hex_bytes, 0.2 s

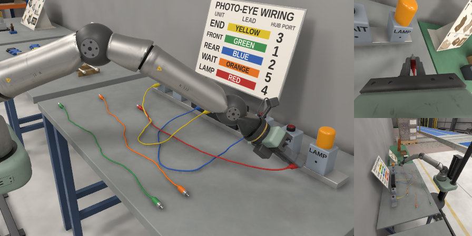R 308 483 724, 78 62 -11, 30 -52 -80, 14. Base. Camera 573, 0 44 90, 100 0 0

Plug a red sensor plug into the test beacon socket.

8A77819018788DE697FFF800800800
